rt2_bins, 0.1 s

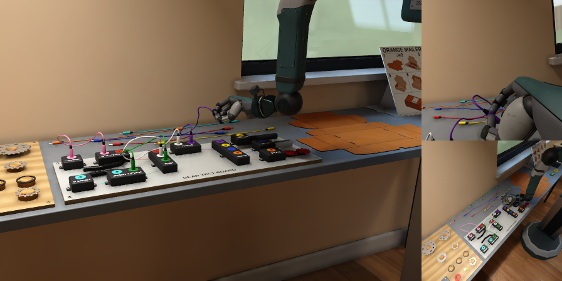R 437 -461 98, 81 -24 -54, -14 -97 22, 0, tips 17 38 105, 19 55 107, 6 44 63. Base. Camera 873 693 426, -33 -89 -31, -94 34 2

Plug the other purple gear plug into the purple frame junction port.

0 128 128 128 128 128 128 253 128 128 128 128 128 128 128 128 128 128 128 128
